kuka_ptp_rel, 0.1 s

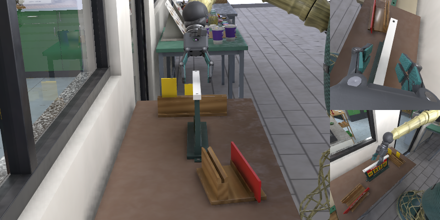R joints 118 20 69 103 127 39 -22, 676 210 227, 1 60 -80, 100 -1 0, 72. Torso joints 578. Camera 709 1708 611, 5 -95 -31, -100 -4 -4

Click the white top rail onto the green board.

PTP_REL {A1 -0.06, A2 0.08, A3 0.02, A4 -0.02, A5 0.01, A6 0.04, A7 -0.09}
GRIP(75.4)
